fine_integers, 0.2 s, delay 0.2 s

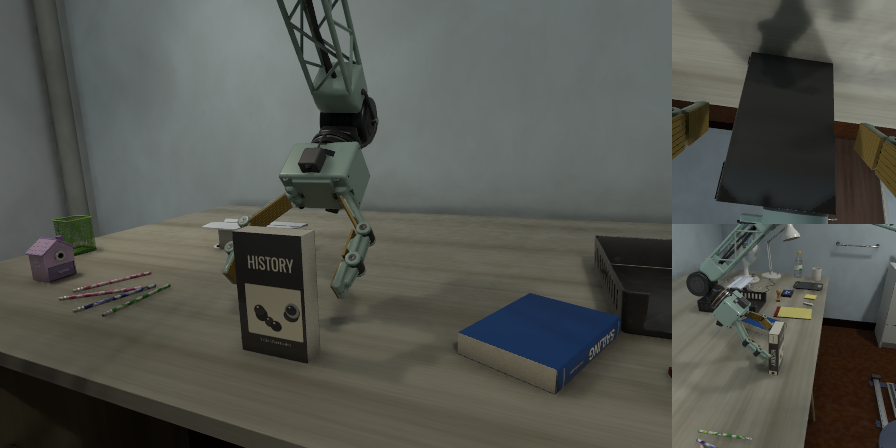R 763 130 95, -76 0 -65, 0 -100 0, 163. Camera 292 -181 292, 88 42 -21, 42 -91 -4
76343,12995,9522,28564,-34,-13073,16314

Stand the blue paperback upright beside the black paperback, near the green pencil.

76759,12994,9918,28574,-24,-13084,17559
